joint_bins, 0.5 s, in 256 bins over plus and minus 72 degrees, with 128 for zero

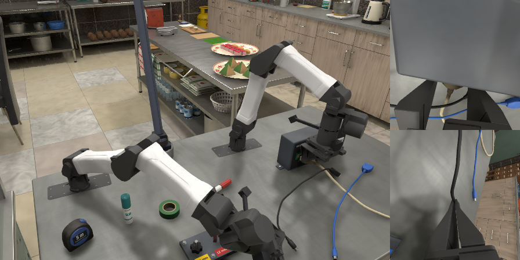R joints 33 68 44 21 50 74, 515 167 39, 12 84 -52, 32 46 83, 3. L joints -29 12 105 65 90 -22, 293 446 63, -2 -1 -100, -11 99 -1, 52. Camera 942 -262 679, -79 34 -50, 39 92 0

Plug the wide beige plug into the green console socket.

128 128 128 128 128 128 0 126 127 128 128 125 128 144
